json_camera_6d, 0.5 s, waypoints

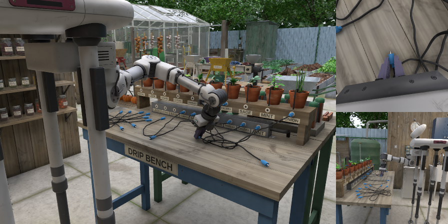R 139 107 1193, -27 73 63, 82 -17 55, 13. Base. Camera 438, -1 -97 -26
{"arm": {"position": [0.139, 0.107, 1.193], "rotation": [-0.506, -0.661, 0.553, 0.820, -0.172, 0.546], "gripper": 0.013}, "base": [0.000, 0.000, 0.000]}

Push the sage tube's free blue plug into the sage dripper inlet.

{"arm": {"position": [0.187, -0.019, 1.167], "rotation": [-0.196, -0.700, 0.687, 0.976, -0.076, 0.202], "gripper": 0.000}, "base": [0.000, 0.000, 0.000]}
